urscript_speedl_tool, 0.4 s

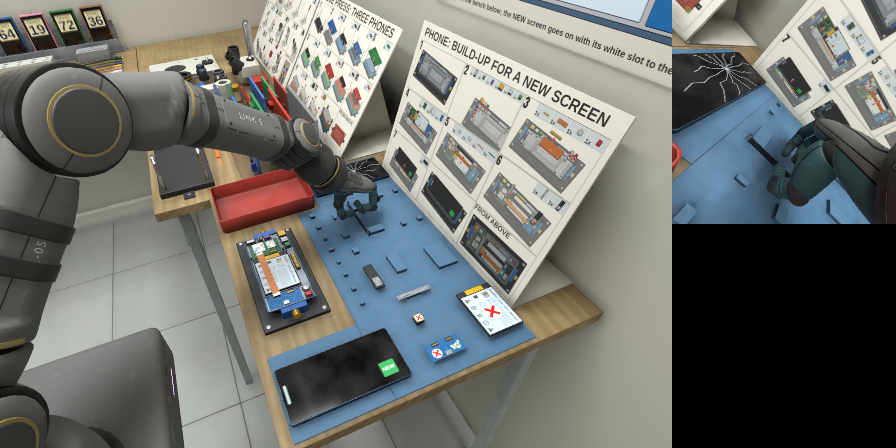R 16 496 578, 0 100 0, 94 0 35, 6, tips 14 26 90, 15 52 91, 5 37 62. Base. Camera 508, -3 66 75, 100 5 0

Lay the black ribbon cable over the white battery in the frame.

speedl(in_tool([-0.001, 0.000, 0.021, 0.00, 0.00, 0.00]), a=5)
rq_move(239)
set_thumb([0.000, 0.000, 0.000])
set_index([0.000, 0.000, 0.000])
set_middle([0.000, 0.000, 0.000])
set_base([0.000, 0.000, 0.000])
